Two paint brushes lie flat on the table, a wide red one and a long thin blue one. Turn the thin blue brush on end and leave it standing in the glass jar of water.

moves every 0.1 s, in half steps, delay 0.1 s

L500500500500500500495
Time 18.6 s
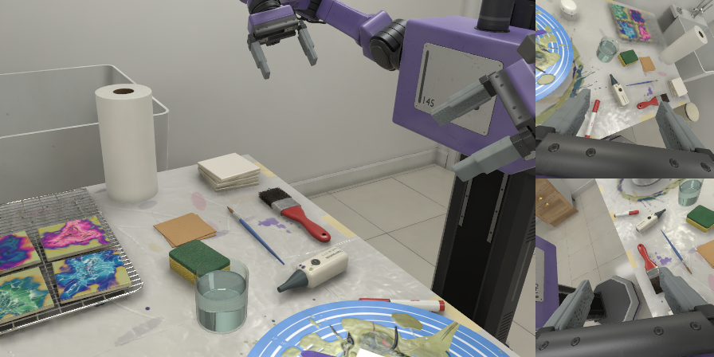C526 R514565514538568437408522469094e531545622 L560562408426564520495464593094e676563401

L491502508498504499500
L475508520496510499494
L453516538492518498500
L435524551490526497495
L420530564488532498500
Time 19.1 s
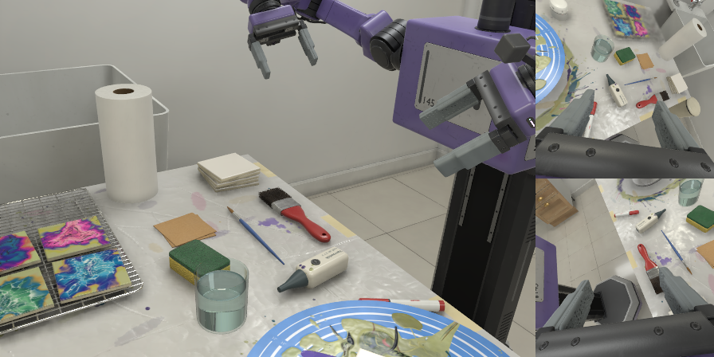C526 R514565514538568437408522469094e531545622 L555564412428565524501467594078e673560399

L410538571486536498495
L407544575485538500500
L407550575485538500494
L409554573485538500500
L412560572485538500495
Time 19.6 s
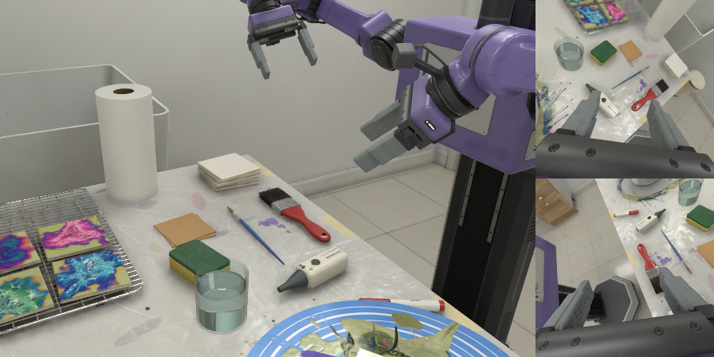C526 R514566514538568437408522469094e531545622 L535573428438570536527477593067e654543396

L416564571485540502500
L419572570487540502495
L422576566487540502500
L425584563487540502494
L430588561486540504500
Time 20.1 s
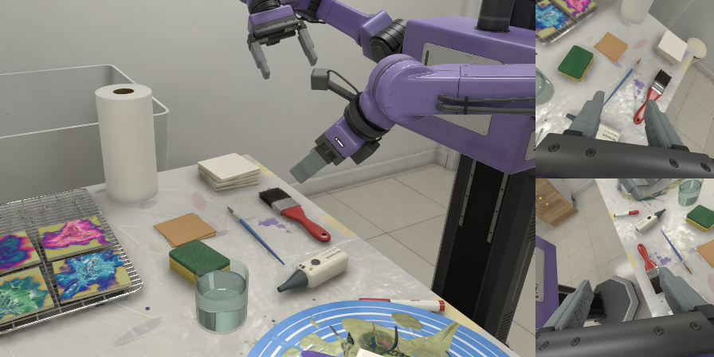C526 R514566514538568437408522469094e531545622 L516589444451575545555487582051e627539398

L437596558486540504495
L444600554486540504500
L452608548486540504495
L461606541488536505500
L471602533490530505495
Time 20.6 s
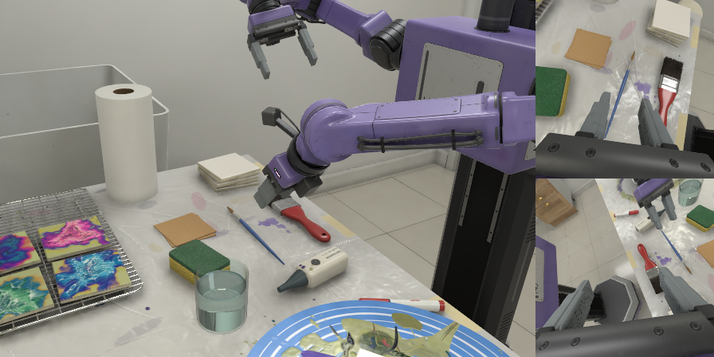C526 R514566514538568437408522469094e531545622 L503611456464579550578496562041e603548405

L481584523494520505500
L487566515497512503500
L494540507498506501500
L498520501
hold
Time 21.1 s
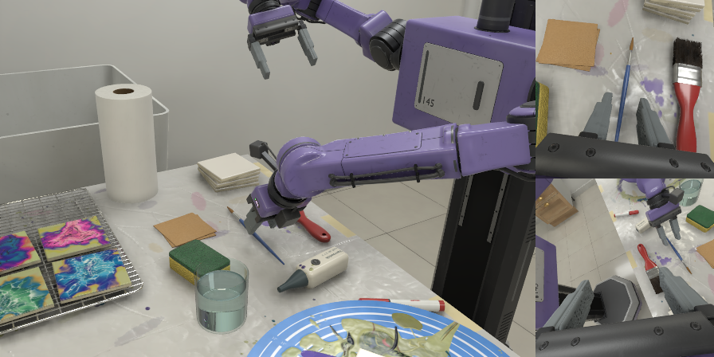C526 R514566514538568437408522469094e531545622 L499627461469580552586500551036e594559411

L500500500
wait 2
L501502498
L501506498
L501510496
L501510496
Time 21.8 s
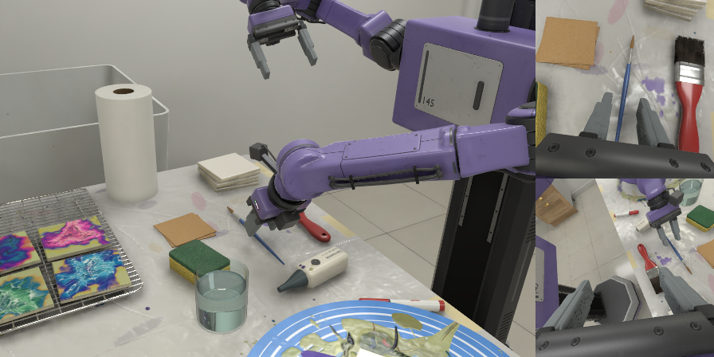C526 R514566514538568437408522469094e531545622 L499628461469580551586500551036e594559411

L501510496
L501510496
L501512498
L501514498
L500514500
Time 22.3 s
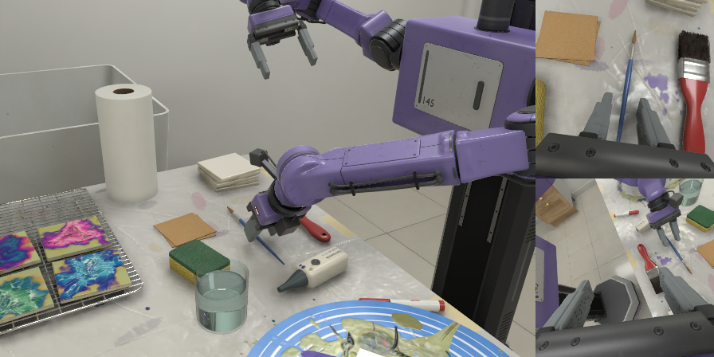C526 R514566514538568437408522469094e531545622 L499631460469580551586500551036e594561411

L500514500
L500512500
L500514500
L500514500
L500500500
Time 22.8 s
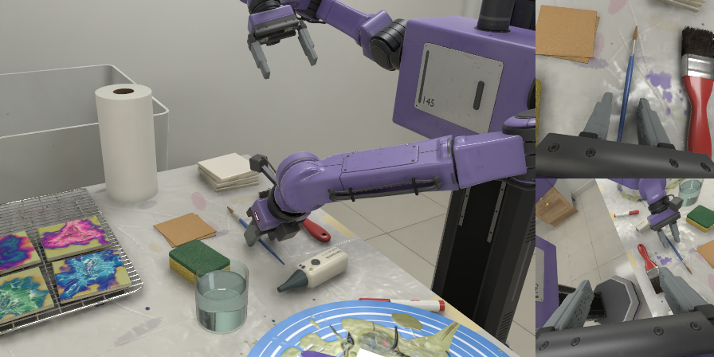C526 R514565514538568437408522469094e531545622 L499633460469580552586500551036e593562411

hold
hold
hold
hold
hold
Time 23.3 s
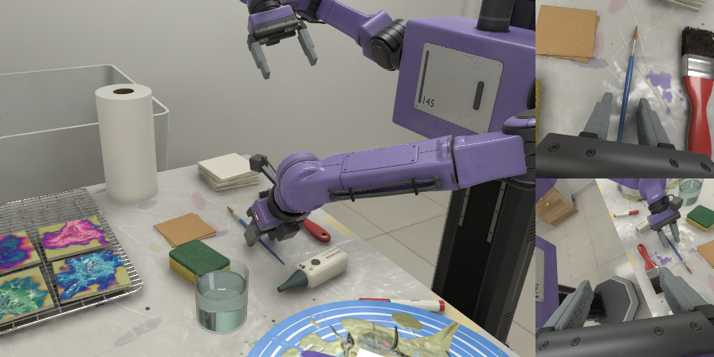C526 R514565514538568437408522469094e531545622 L499633460469580551586500551036e593562411

L500500500500500500464
hold
hold
hold
L501490498
L499470496498502501500
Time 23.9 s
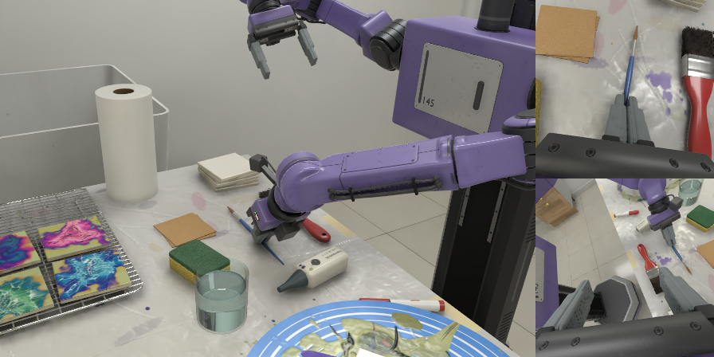C526 R514566514538568437408522469094e531545622 L499633460469580551586500551005e593562411

L497440489491504502500
L496414480480506503500
L493398467472510502500
L493392454468512503500
L493392439465514504500
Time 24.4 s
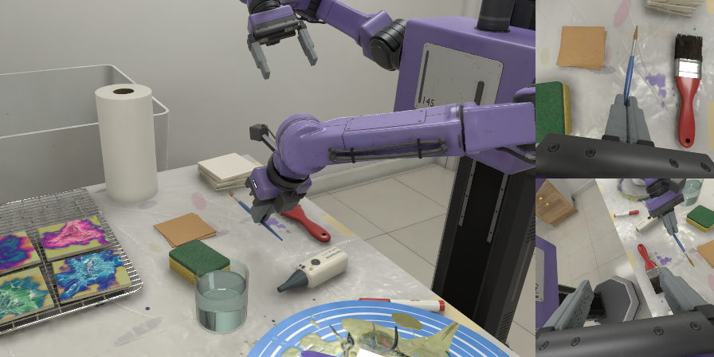C526 R514566514538568437408522469094e531545622 L499617455470585542588508547005e594553411

L493396425463514504500
L494400415463514506500
L494406408461514505500
L495414405459514505500
L496422401457514504500
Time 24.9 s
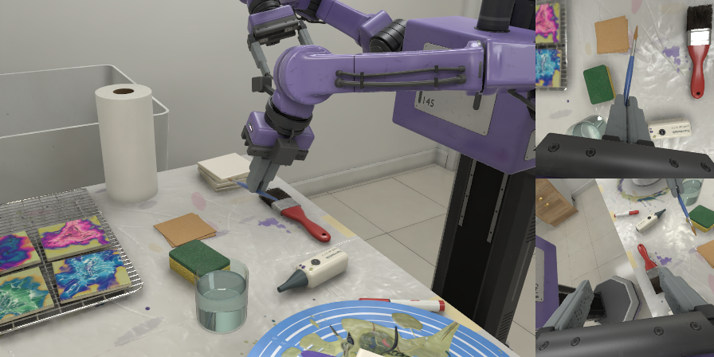C526 R514566514538568437408522469094e531545622 L497594437469593520592523532005e597538414

L497430399457514504500
L497436399457516506500
L497444403459516505500e508466517
L499456412463514506500
L499466425467512505500
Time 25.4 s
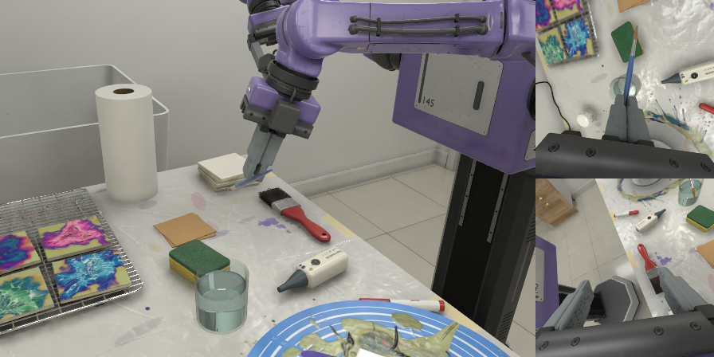C526 R514565514538568437408522469094e531545622 L496579415467594493593534512005e598529418

L499476439474508505500
L500484458480506503500
L501494477
hold
hold
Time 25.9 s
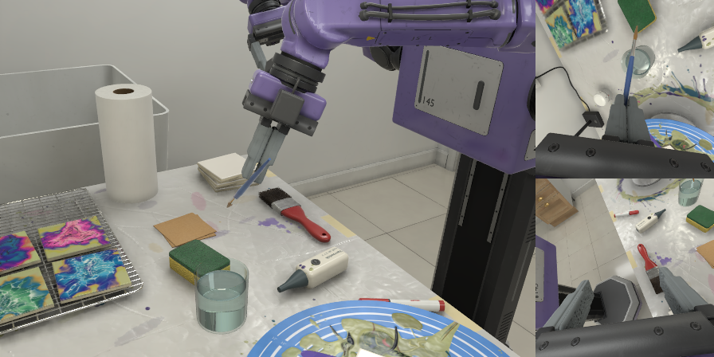C526 R514566514538568437408522469094e531545622 L496575405463591480593537501005e600526419

hold
L500496485491502502500
L499492468483506501500
L498492449472508502500
L497498439465510504500
L494516442461512505500
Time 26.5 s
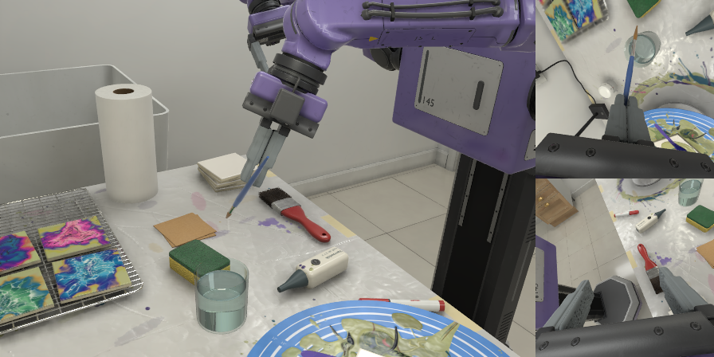C526 R514566514538568437408522469094e531545622 L496574398462588471592538493005e600525419

L493536452461512505500
L492558479467510505500
L491574502477508506500
L492584514490504505500
L494588515503502505500
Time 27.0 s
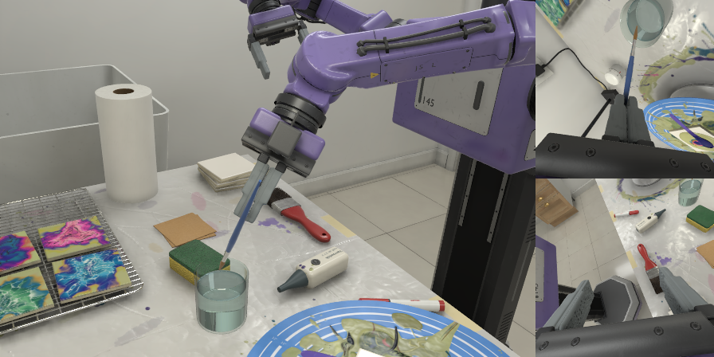C526 R514566514538568437408522469094e531545622 L494585392455577454589538477005e601526417

L495582511509500505500
L496574507509500505500
L496560505507500504500
L498548506505500504500
L499532504
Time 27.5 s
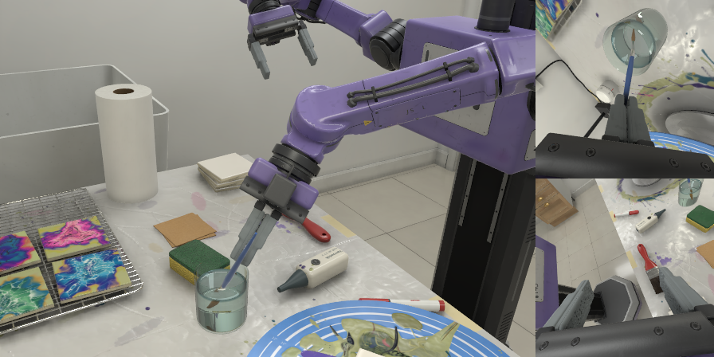C526 R514566514538568437408522469094e531545622 L493602394453577458588542478005e599533415

L499524504503500503500
L499512502
hold
hold
hold
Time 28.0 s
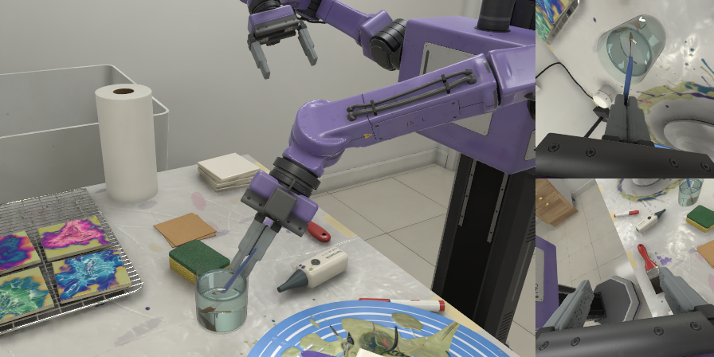C526 R514565514538568437408522469094e531545622 L493605394451577459587544479005e598535414

L500502500501502498540
hold
hold
hold
L502496501
L508480507
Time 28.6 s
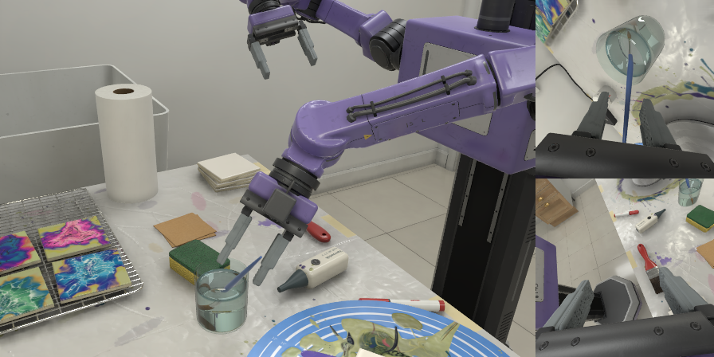C526 R514566514538568437408522469094e531545622 L493606394451577460587544479045e598535414

L516458515
L528428525501500498500
L536406532504498495500
L540390533507498492500
L536388532507500492500
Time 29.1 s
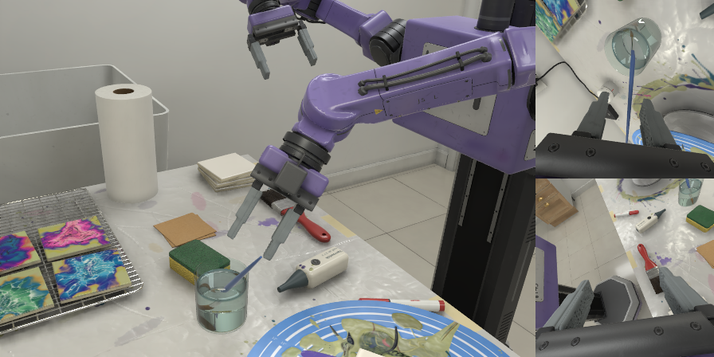C526 R514566514538568437408522469094e531545622 L497595398452578460588543479045e603528414

L529404523507500492500
L520426516506500493500
L512458510
L505482506
hold
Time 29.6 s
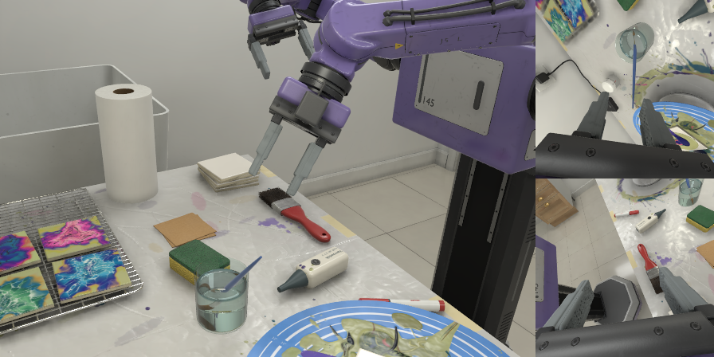C526 R514566514538568437408522469094e531545622 L503575403456582463590539481045e610520416

hold
hold
hold
hold
hold
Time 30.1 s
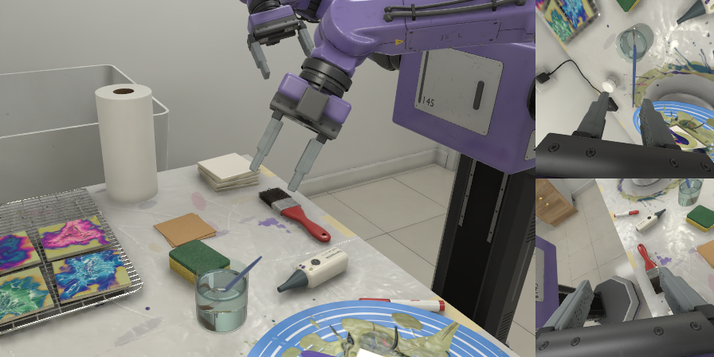C526 R514566514538568437408522469094e531545622 L503575404457582463590539481045e610520416

hold
hold
hold
hold
hold
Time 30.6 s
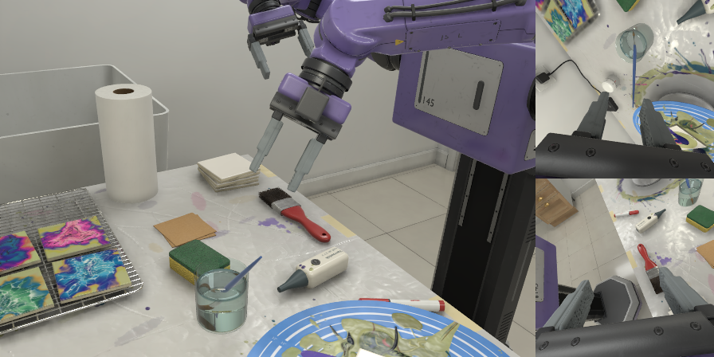C526 R514566514538568437408522469094e531545622 L503575404457582463590539481045e610520416

done
